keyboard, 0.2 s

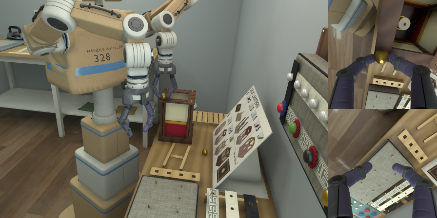R -67 417 710, 0 100 0, 84 0 55, 36, tips 0 -26 146, 0 26 146. L 16 442 1056, 0 100 0, 100 0 8, 19, tips 0 17 146, 0 -18 146. Base. Camera 668, 1 43 90, 100 -3 0

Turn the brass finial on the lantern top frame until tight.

L> e25 x15
